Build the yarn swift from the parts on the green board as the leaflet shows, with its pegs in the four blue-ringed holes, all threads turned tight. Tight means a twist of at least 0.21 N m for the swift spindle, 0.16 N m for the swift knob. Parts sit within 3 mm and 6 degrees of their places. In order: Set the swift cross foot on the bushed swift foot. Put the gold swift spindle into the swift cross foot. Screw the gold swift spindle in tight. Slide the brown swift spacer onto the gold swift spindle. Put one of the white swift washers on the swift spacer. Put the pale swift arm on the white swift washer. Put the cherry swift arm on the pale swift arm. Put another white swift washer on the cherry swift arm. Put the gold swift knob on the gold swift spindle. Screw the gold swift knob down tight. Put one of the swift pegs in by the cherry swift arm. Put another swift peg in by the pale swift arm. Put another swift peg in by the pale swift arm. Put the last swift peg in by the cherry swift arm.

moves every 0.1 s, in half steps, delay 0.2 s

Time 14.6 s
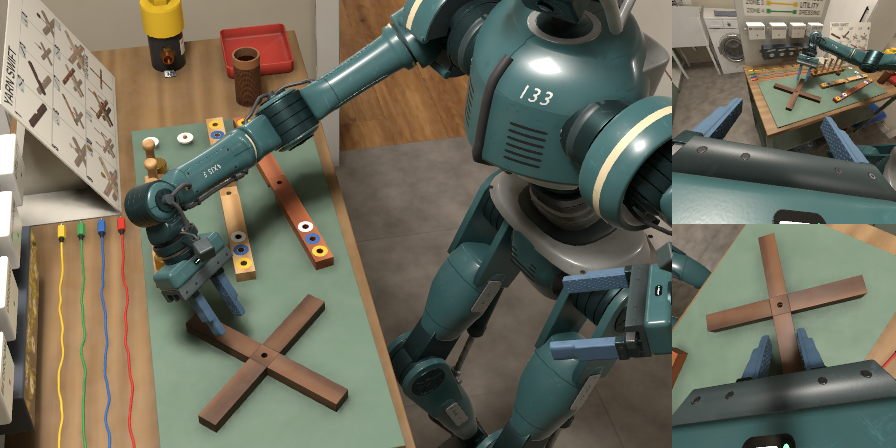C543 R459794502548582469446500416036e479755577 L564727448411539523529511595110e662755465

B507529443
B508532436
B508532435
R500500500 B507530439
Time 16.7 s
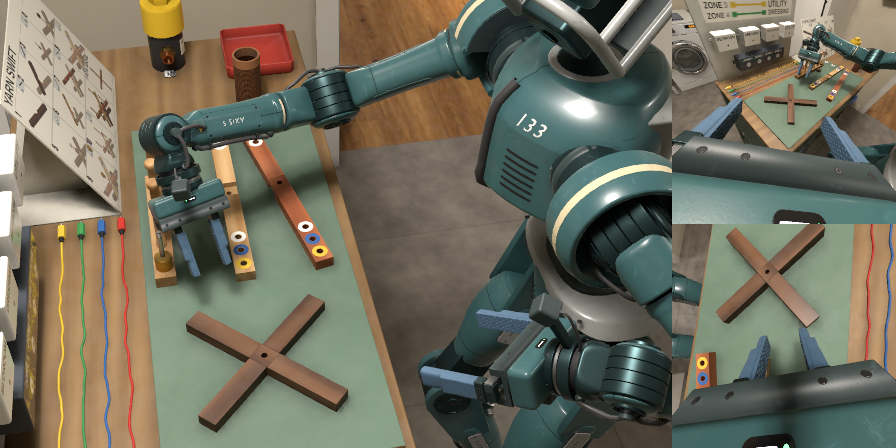C543 R451787524530582452411506455041e496754590 L533727437424539551559511580110e631755420

R489486505507538491500
R487488506507536491500
R487488506507536491500
R489490505507538491500
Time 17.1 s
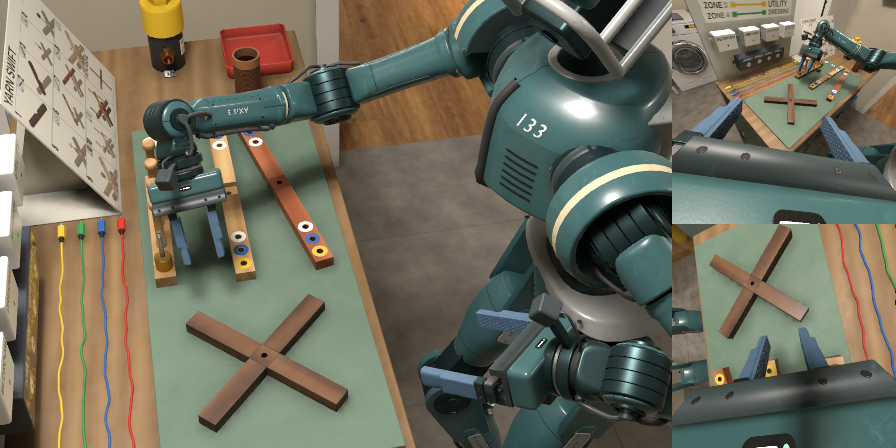C543 R448783525522583449403514482041e496754594 L533727437424539551559511580110e631755420

R489490505507538491500e504506504
R489492505507536489500
R489492505507536489500
R487492506507536491500
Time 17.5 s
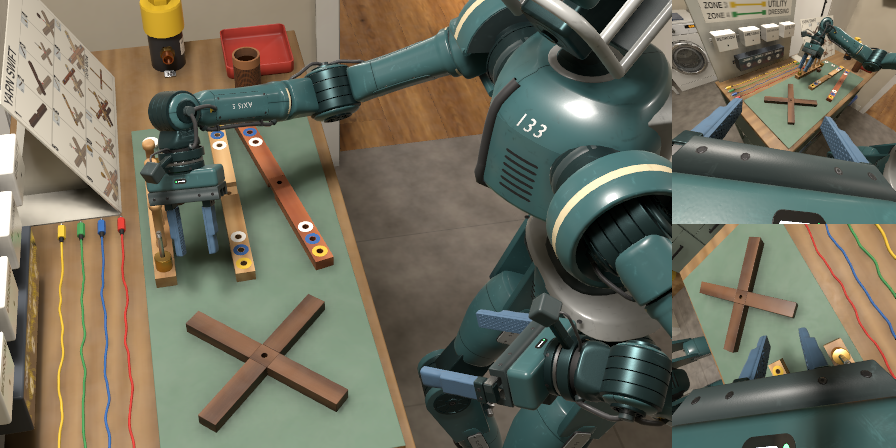C543 R446781526513585449403521510041e496755595 L533727437424539551559511580110e631755420

R487492508507538493500
R487492508507538491500
R489492507507538491500
R489492507507538491500
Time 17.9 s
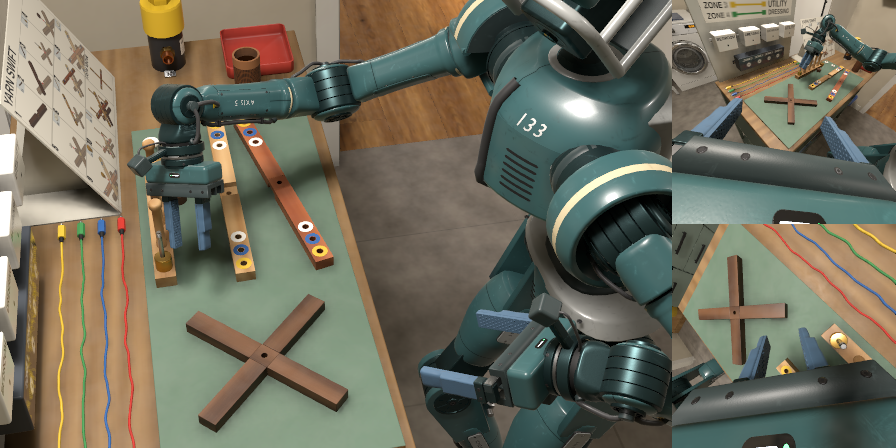C543 R443779527505587451411526537041e496755596 L533727437424539551559511580110e631754421

R489492507507538491500
R487492508507536491500
R489492507507536491500
R489494507509538491500
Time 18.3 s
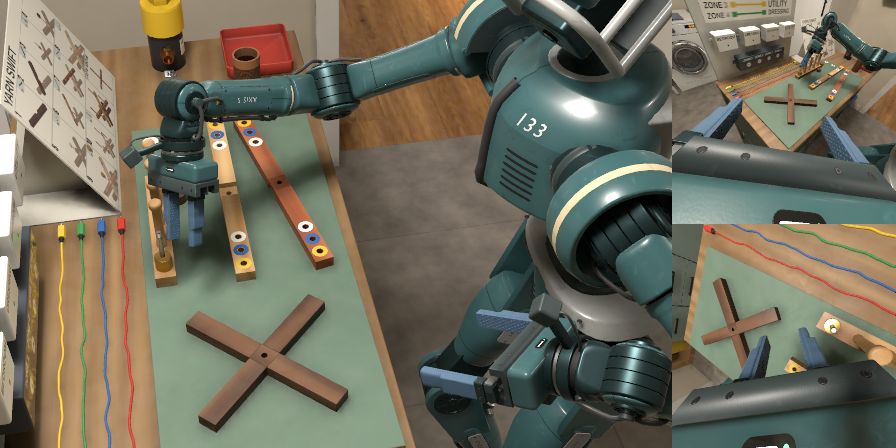C543 R440777529498590456426529561041e496754596 L533727437424539551559511580110e631754421

R491492507509538491500e496496486
R489492507507536491500
R489494507507536491500
R489494509507538491500
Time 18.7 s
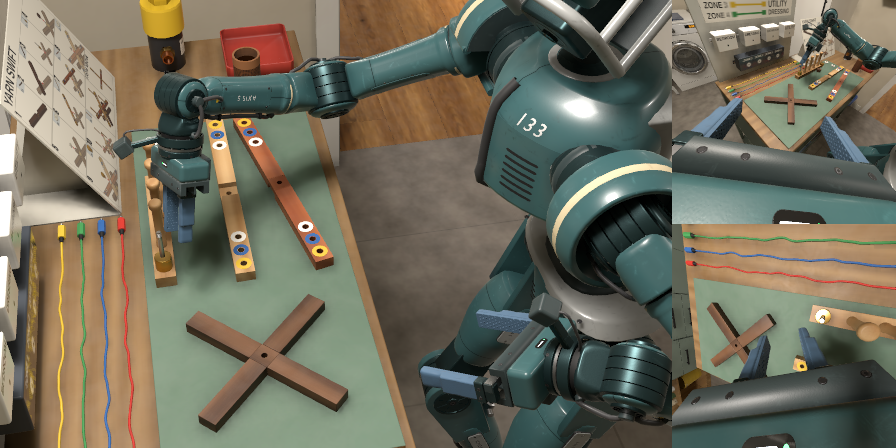C543 R438776530493593463448528580041e495753595 L533727437424539551559511580110e631754421

R491494509507538491500
R491494509507536491500
R489494507507536491500
R491496507507538489500
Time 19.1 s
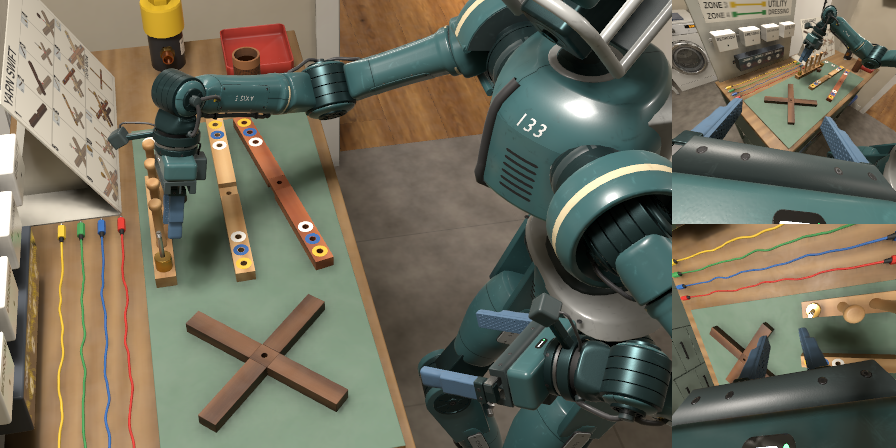C543 R436774532490595470473526593041e494751592 L533727437424539551559511580110e631755420

R491496509507538491500
R491496509507536491500
R491498509509536491500e491478489
R491498507509536491500e491476489
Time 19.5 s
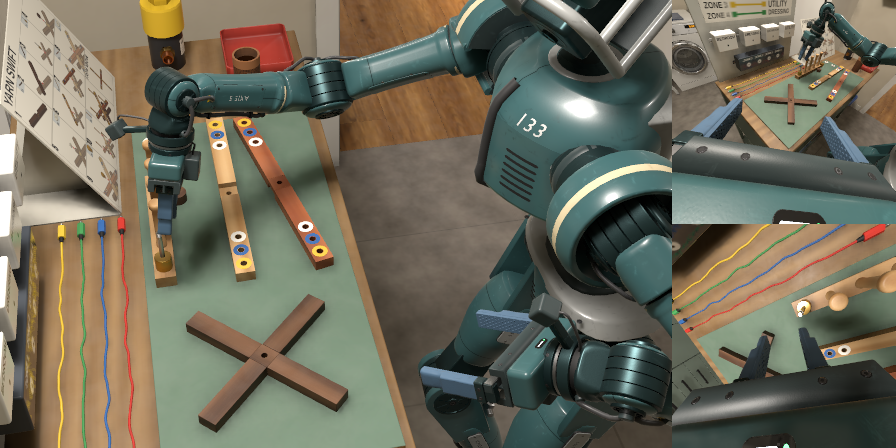C543 R434773534489597478502522597041e493748589 L533727437424539551559511580110e631754420

R491498509507538491500
R493500507507538491500
R493504509507536491500e493476489
R491506507507536491500e493472489
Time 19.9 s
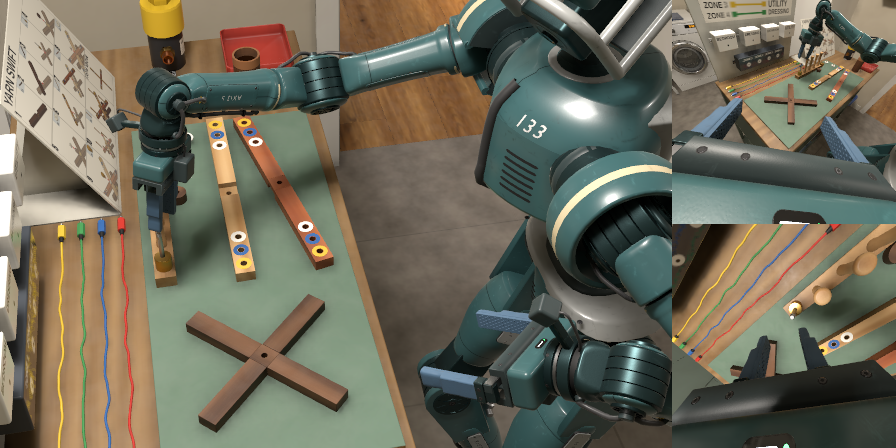C543 R432773536491599487529515594041e491744587 L533727437424539551559511580110e631755420

R491508509507538491500e496480484
R493514507507538491500
R493522507507536491500
R493538507507530493500
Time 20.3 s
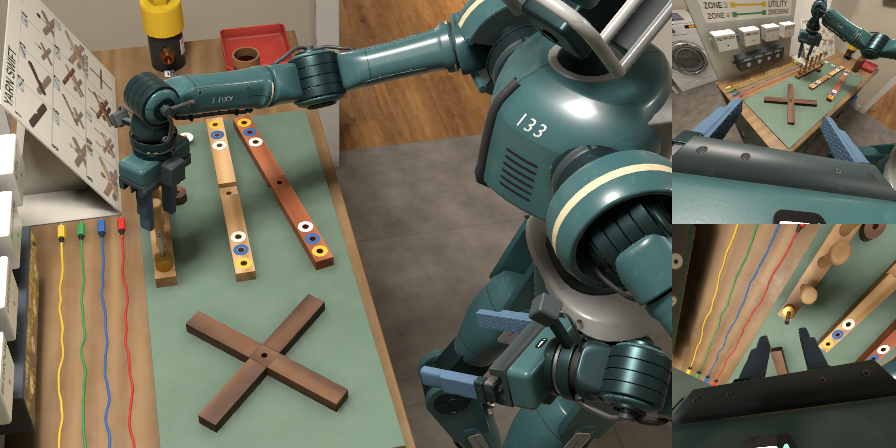C543 R430774537495600494555507583041e490739583 L533727437424539551559511580110e631755420

R494554505506524495500
R496558502504514498500
R498550502
R500534500
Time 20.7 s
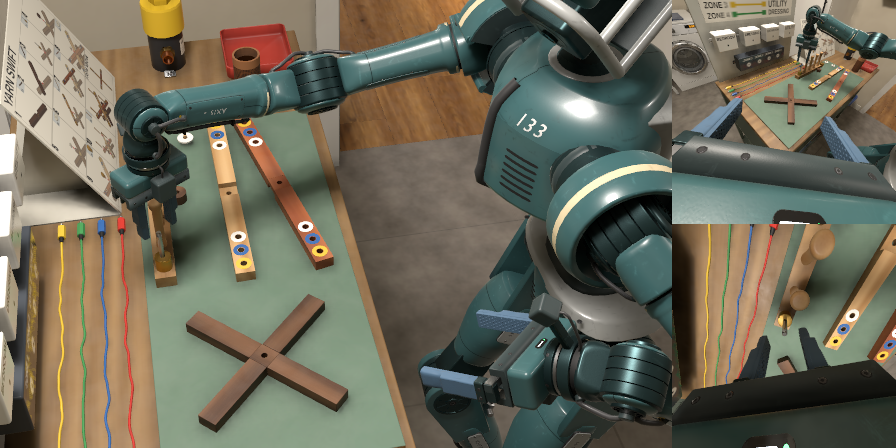C543 R429782539500600500572500569041e491739579 L533727437424539551559511580110e631755420

R500520500
R500506498498500500500
hold
R500500500
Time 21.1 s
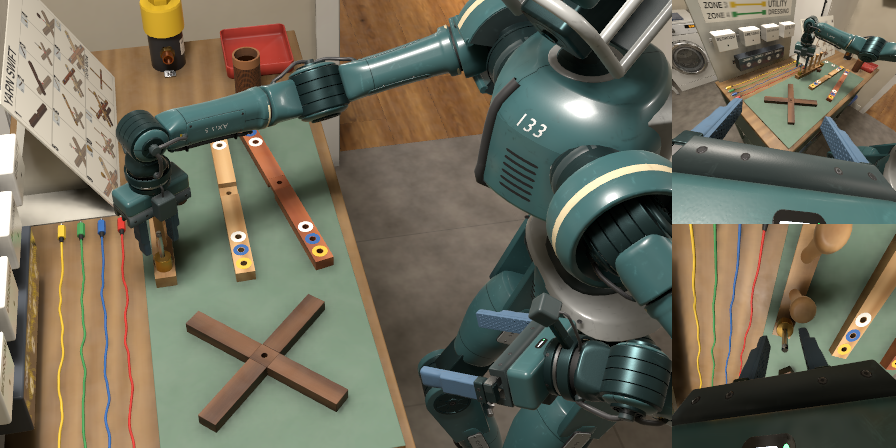C543 R429789539500600501574499567041e491742578 L533727437424539551559511580110e631755420

hold
hold
R500520502502500498500
R502538502
R502546500
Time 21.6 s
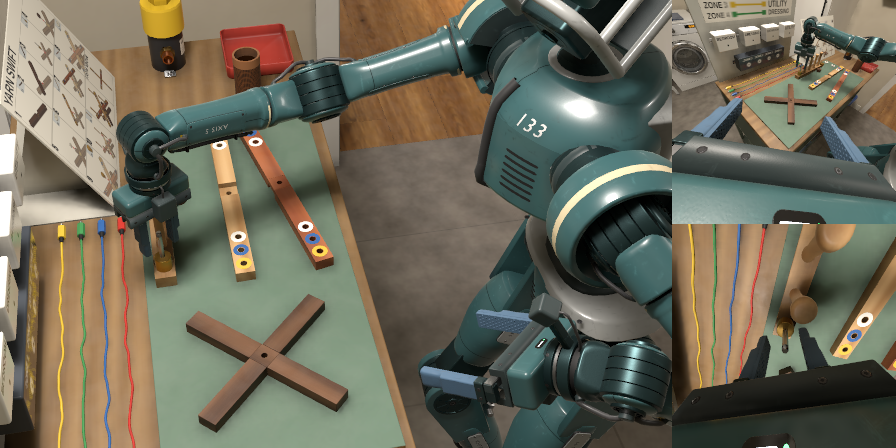C543 R429790539500600500574500567041e492742578 L533727437424539551559511580110e631755420

R500538500500498500500
R498526500
R498516500
R500508500
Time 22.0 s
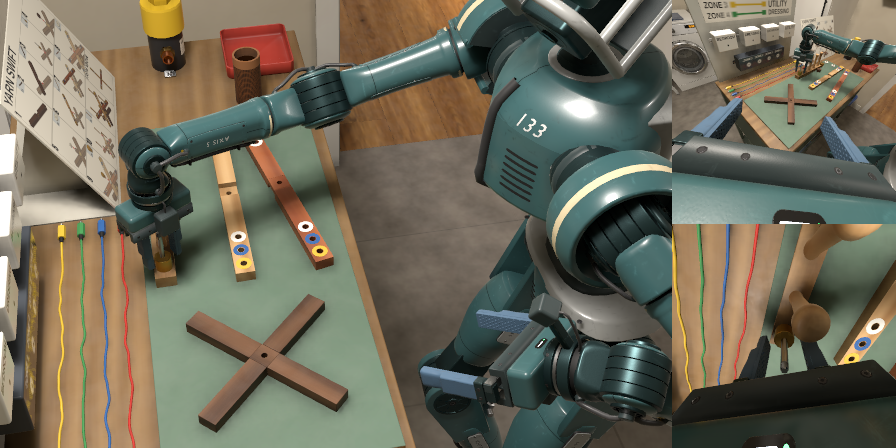C543 R429798539502600501574498568041e492744577 L533727437424539551559511580110e631755420

hold
hold
hold
R500500500500500500460
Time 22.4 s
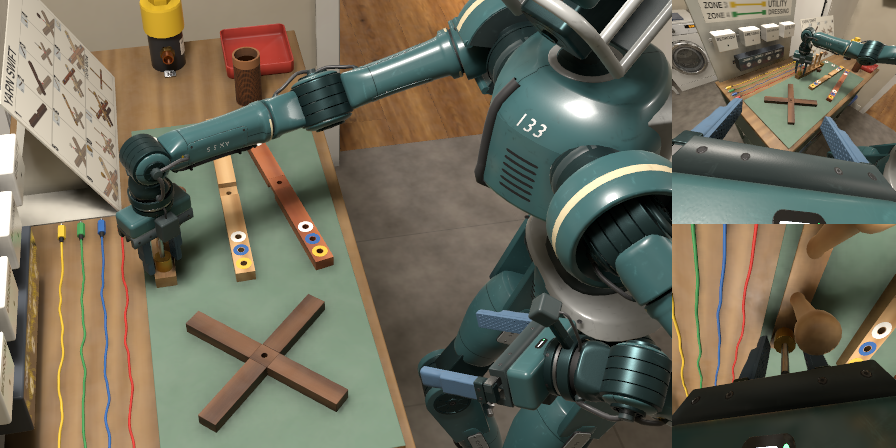C543 R429800539501600501573499568041e493745577 L533727437424539551559511580110e631755420

hold
hold
hold
hold
hold
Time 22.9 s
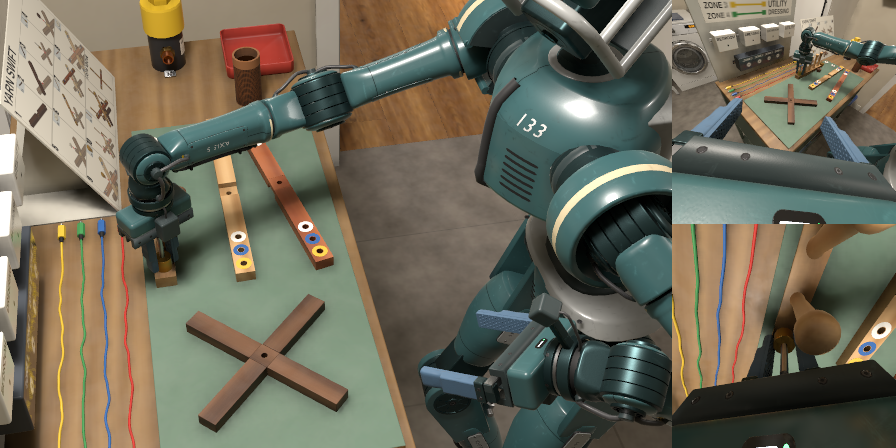C543 R429800539501600501573498568027e493745577 L533727437424539551559511580110e631755420

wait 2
R500482500
R502464500
R506448495500494500500
R513448487500486500500
R525462473500476500500
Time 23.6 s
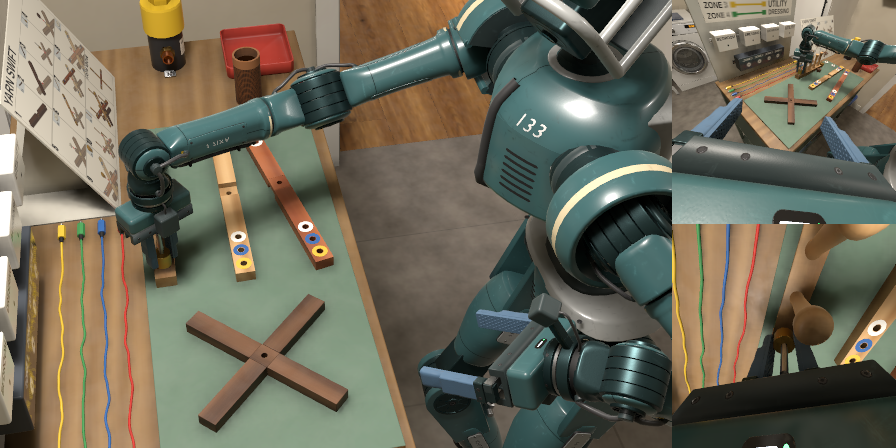C543 R429797539501600501573499568027e492744578 L533727437424539551559511580110e631755420

R534482466500466500500
R540494461500462498500
R540496459500460498500e509518491
R538498460500460500500
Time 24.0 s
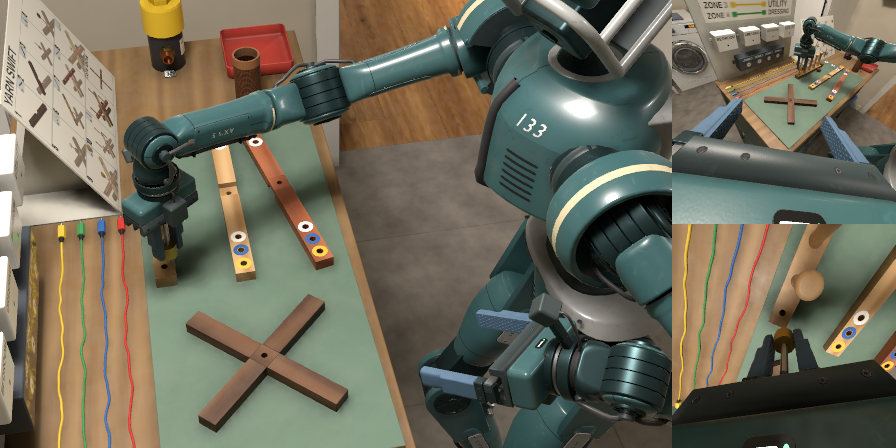C543 R434789534501600501561499579027e492744579 L533727437424539551559511580110e631755420

R538498460500460500500
R538498462500462500500
R538498462500462500500
R538498460500462500500
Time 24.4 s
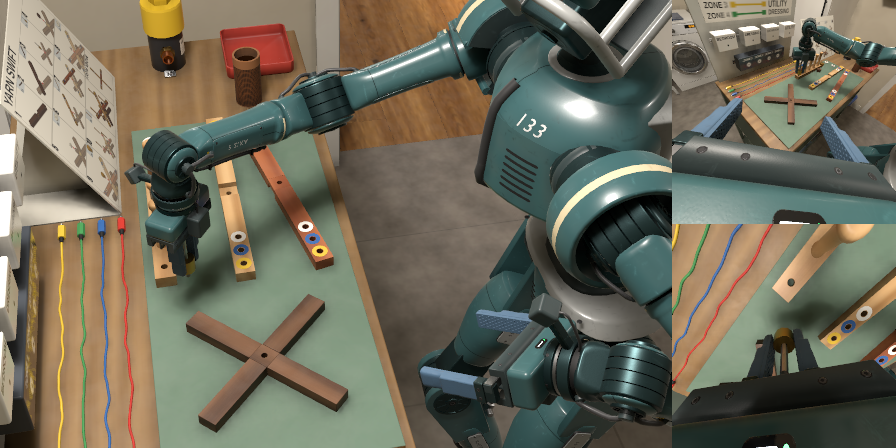C543 R442788526501600501536499593027e493747577 L533727437424539551559511580110e631755420

R540498459500462500500
R540498459500460500500
R538496462500460498500e499492490
R538496462500462498500e497486490
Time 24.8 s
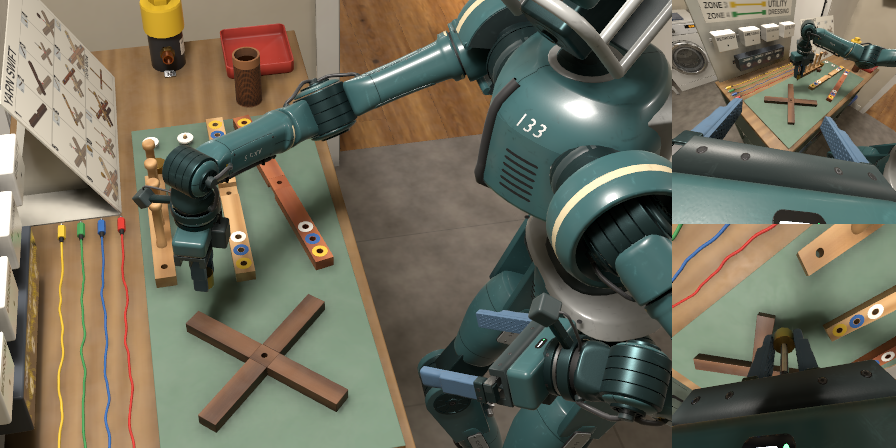C543 R450788517501600501508499600027e494748574 L533727437424539551559511580110e631755420

R538498462500462500500e500494486
R538498460498462500500
R538498460500462500500
R538496460500462500500
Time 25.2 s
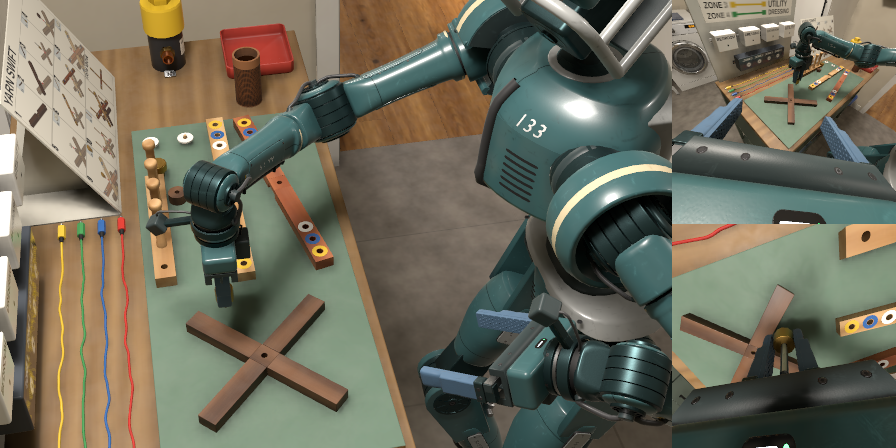C543 R458788509501600501480499598027e494747572 L533727437424539551559511580110e631755420

R538496460500460500500
R538496462500462500500
R536498464500464500500
R531506468498468500500
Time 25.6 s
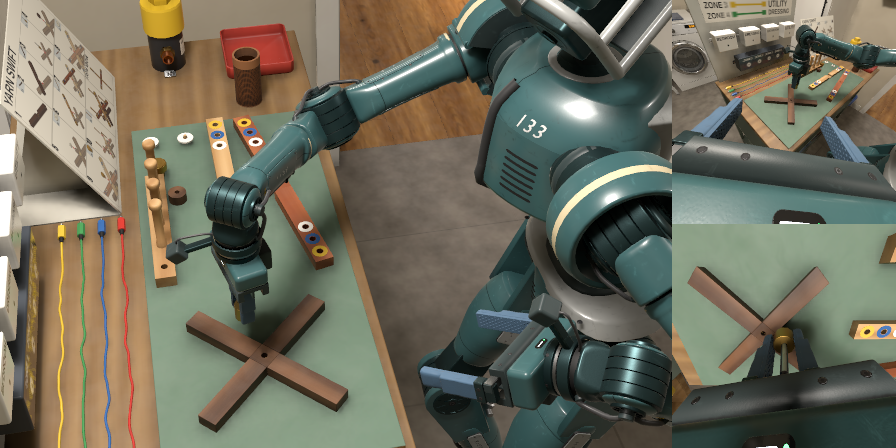C543 R466787501501600501453500588027e495746567 L533727437424539551559511580110e631755420

R523514475498476500500
R513516487500488500500
R504512496
R500508500
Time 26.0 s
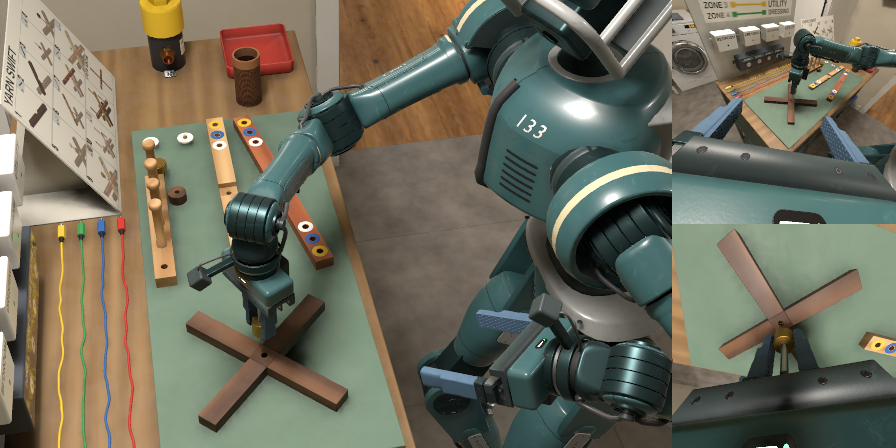C543 R472789494501600500434500575027e497746563 L533727437424539551559511580110e631755420

hold
hold
hold
hold
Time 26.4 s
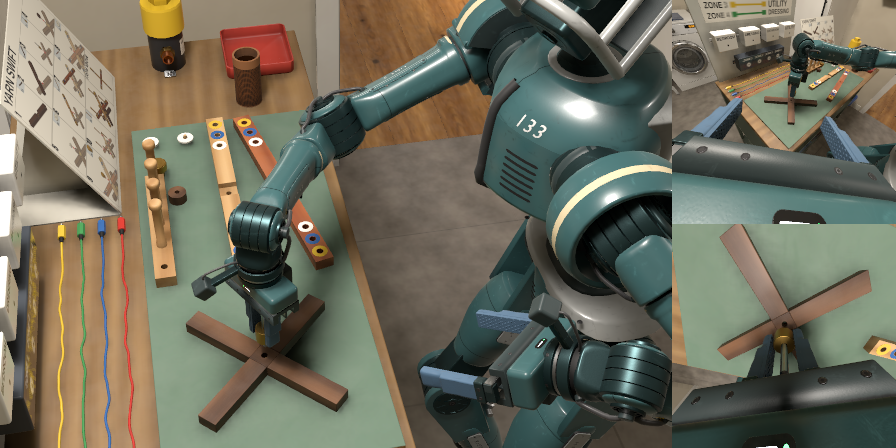C543 R473791493501600500433500574027e497747562 L533727437424539551559511580110e631755420

R496506500500500498500
R494514501502500496500
R496520498
R500520498
R502516500
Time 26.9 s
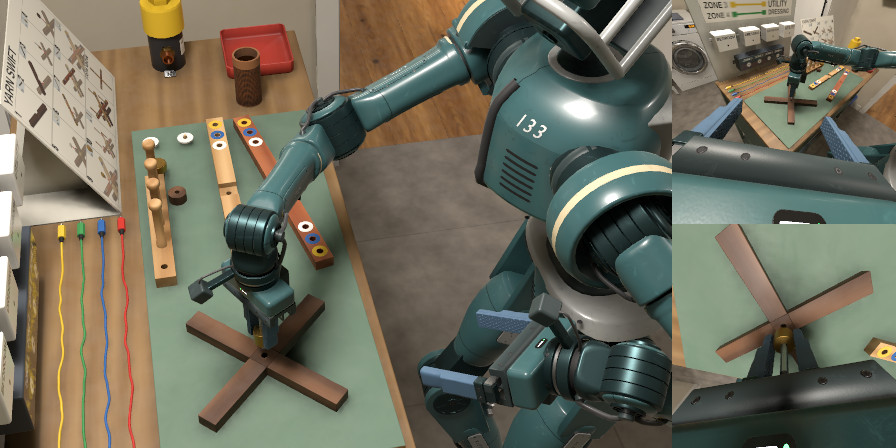C543 R472793493502600501433501574027e497747562 L533727437424539551559511580110e631755420

R500512500
R500510500
R500510500
hold
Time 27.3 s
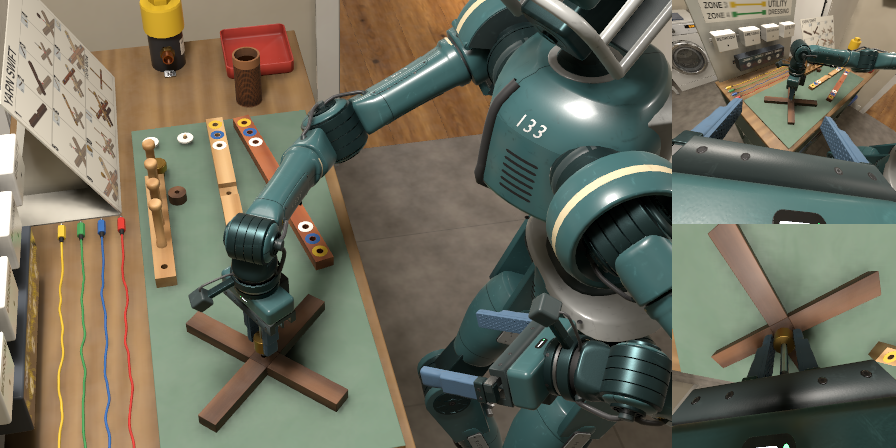C543 R472796493502600501433501574027e498748562 L533727437424539551559511580110e631755420

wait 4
R502500500
R502502498
R502506500
R500506500
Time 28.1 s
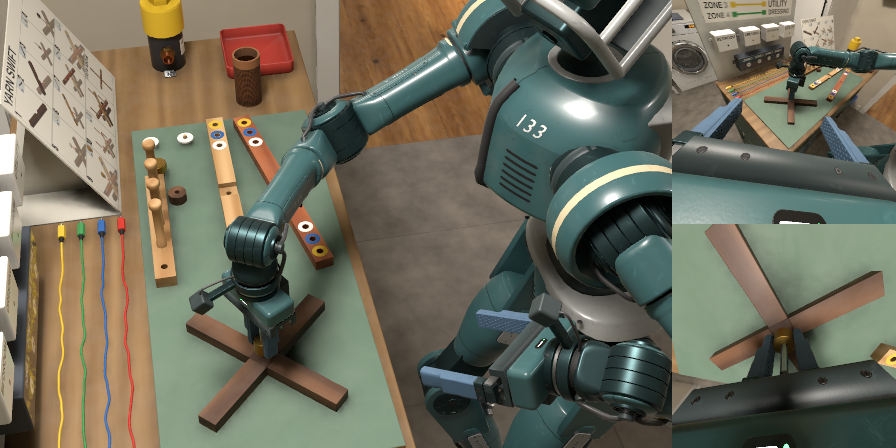C543 R472797493502600501433501574027e498749562 L533727437424539551559511580110e631755420

R500506500
R500506500500506500500
R500504500500544500500
R500500500500584500500e511518495
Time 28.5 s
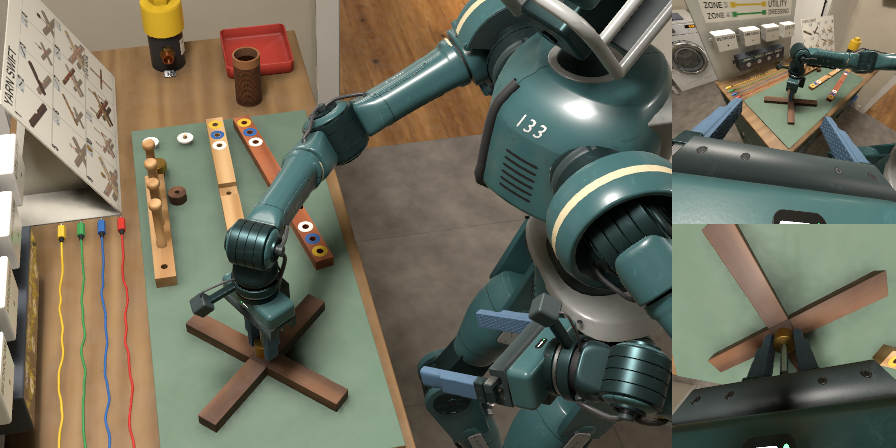C543 R472799493502600501433501574027e499750562 L533727437424539551559511580110e631755420

R500500500502604500500
R502500500502608500500
R500500500502610500500
R500500500502610500500e504504498
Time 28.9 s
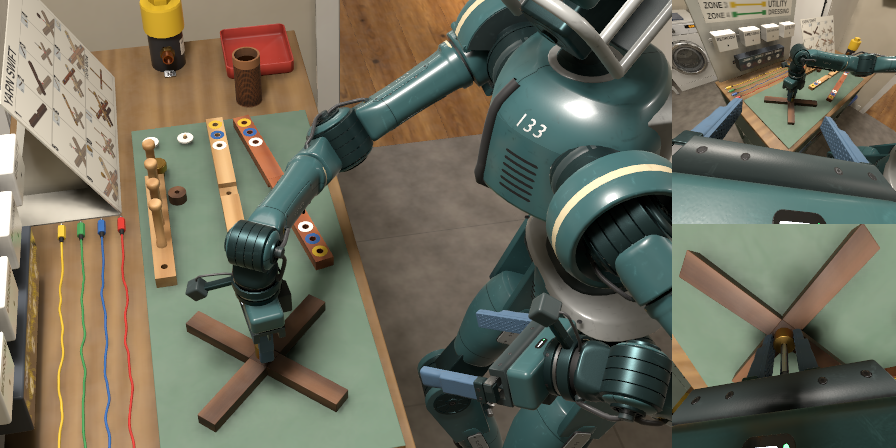C543 R472799493502600501477500597027e500752561 L533727437424539551559511580110e631755420

R500500500502610500500
R500500500502610500500e498496500
R502500498502610500500
R500500500502610500500
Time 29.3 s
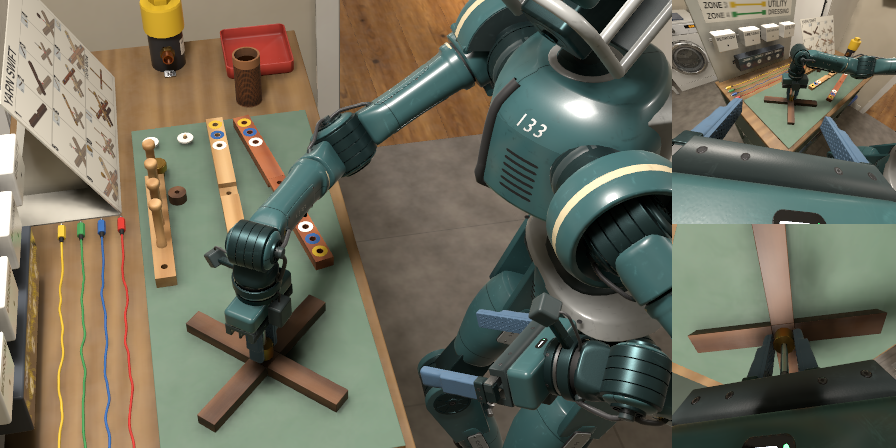C543 R472799493502600501553498585027e502754560 L533727437424539551559511580110e631755420

R500500500502610500500
R500500500502602500500
R500500500502566498500
R500500498502526498500
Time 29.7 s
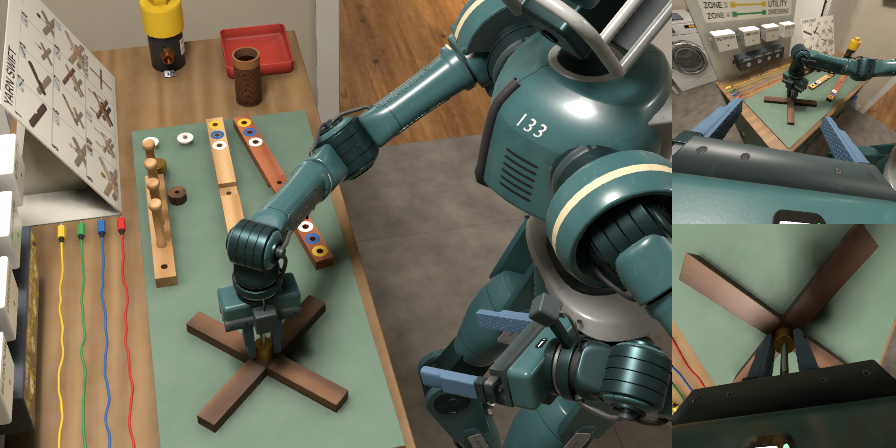C543 R472799493502600500598498521027e503756560 L533727437424539551559511580110e631755420

hold
hold
R500500500502498500510
R500500500502498500508
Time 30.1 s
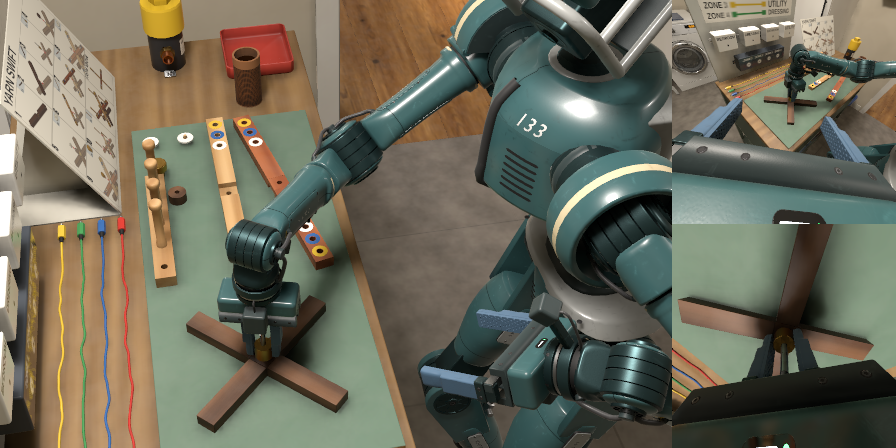C543 R473799493502600501600498491027e504757559 L533727437424539551559511580110e631755420

hold
hold
R500500500500492500500
R500500500498454500500
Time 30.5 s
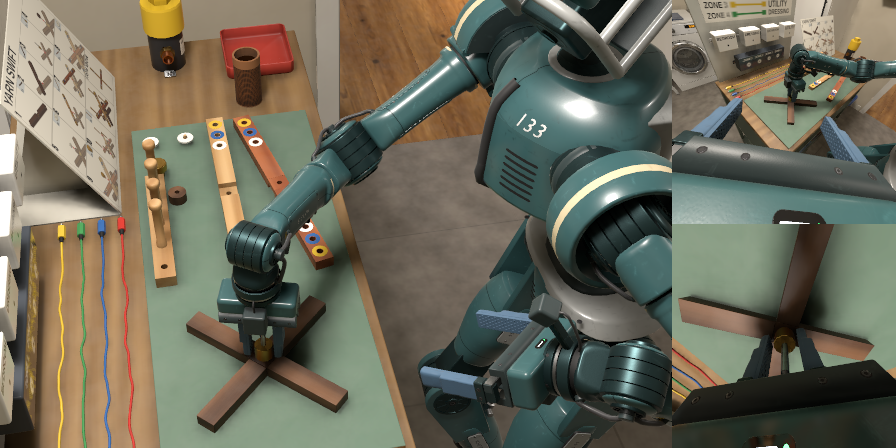C543 R472799493502600501600498491035e504757558 L533727437424539551559511580110e631755420

R500500500498414498500
R500500500500394498500
R500500502500388500500
R500500500498386500500
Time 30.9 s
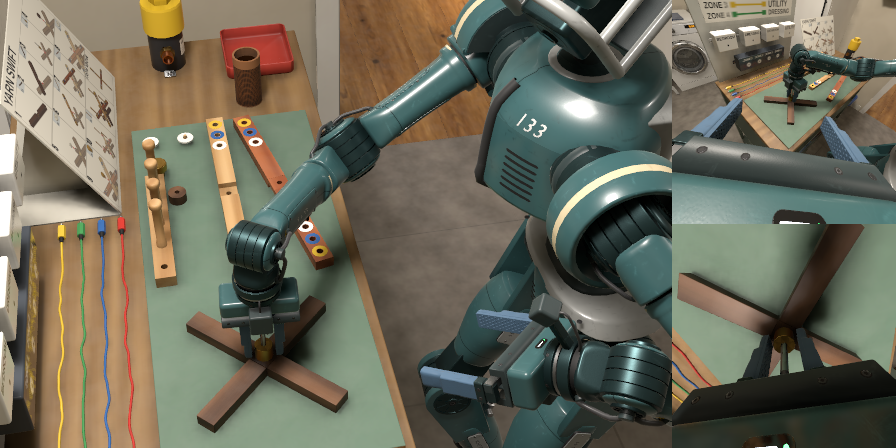C543 R473799493502600501597498523035e502755559 L533727437424539551559511580110e631755420

R500500500498386498500
R500500500498388498500e492490505
R500500500498388500500
R500500500498388500500
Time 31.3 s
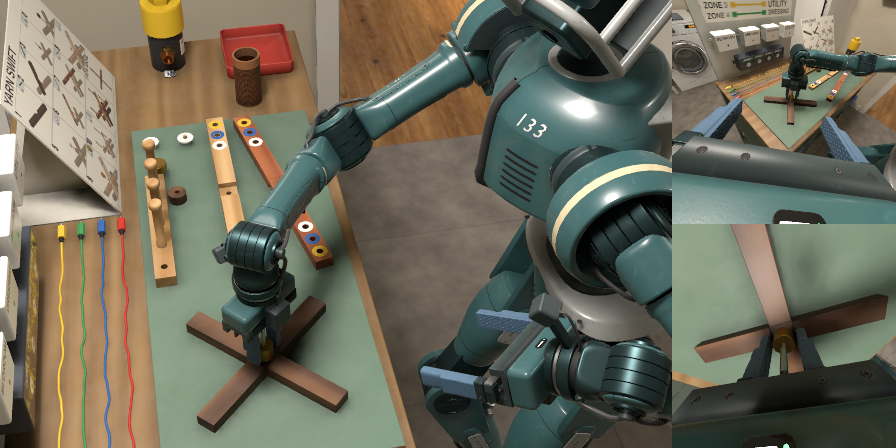C543 R473799493503600501550498587035e500751561 L533727437424539551559511580110e631755420

R500500500498386500500
R500500500498388500500
R500500502500388500500
R500500500500388498500
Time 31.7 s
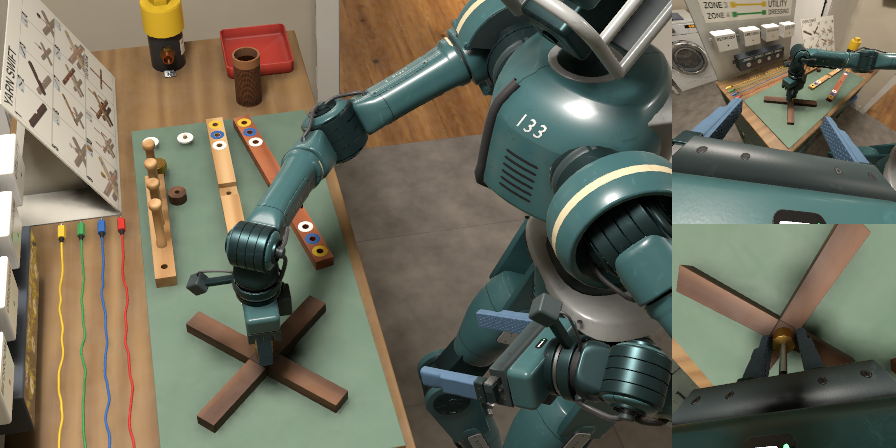C543 R472799493502600501470500596035e498748562 L533727437424539551559511580110e631755420

R500500500498388498500
R500500500498386498500e496492502
R500500500498388500500
R502500500498388500500
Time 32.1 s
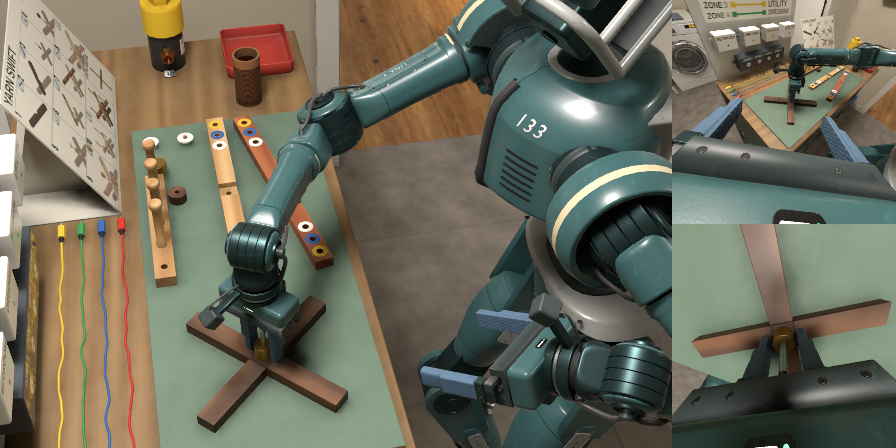C543 R473799493503600501410502544035e496745563 L533727437424539551559511580110e631755420

R500500500498388500500
R500500500500388498500
R498500500500388498500
R500500500498388498500
